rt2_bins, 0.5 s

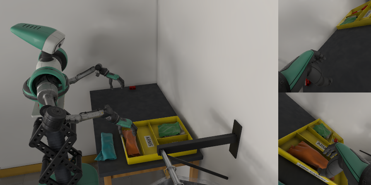R 453 -308 87, 9 0 -100, 99 4 9, 52, tips 15 13 125, 21 80 126, 4 81 126, -13 81 121, -28 82 110. L 468 272 118, 21 -9 -97, -90 37 -23, 66, tips 15 -6 124, 21 -88 125, 4 -88 125, -12 -88 122, -27 -90 109. Base. Camera 275 -1619 1069, 17 87 -47, 98 -20 -3

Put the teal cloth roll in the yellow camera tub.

0 127 128 128 128 128 128 116 128 128 128 128 128 128 128 128 128 128 128 128 128 128 128 127 128 128 128 128 128 78 128 128 128 128 128 128 128 128 128 128 128 128 128 128 128 86 128 128
